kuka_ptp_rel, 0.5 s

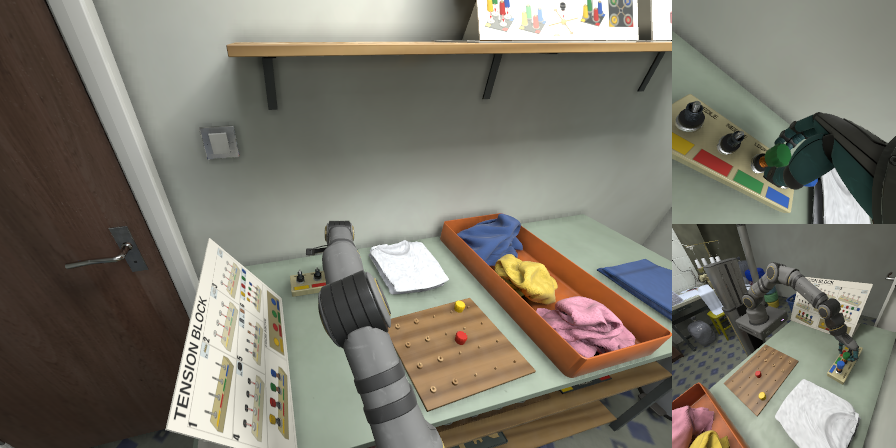R joints -15 49 -29 69 23 32 -1, 667 -37 886, -2 0 -100, 97 -25 -2, 29, tips 13 18 104, 21 60 106, 5 60 106. Torso joints 490. Base. Camera 25 135 1482, 80 -22 -56, -27 -96 0

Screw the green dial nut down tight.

PTP_REL {A1 19.64, A2 14.11, A3 21.28, A4 -26.81, A5 6.36, A6 27.91, A7 -49.76}
GRIP(28.6)
SET_thumb({thumb_x -0.1, thumb_y 1.3, thumb_z 0.0})
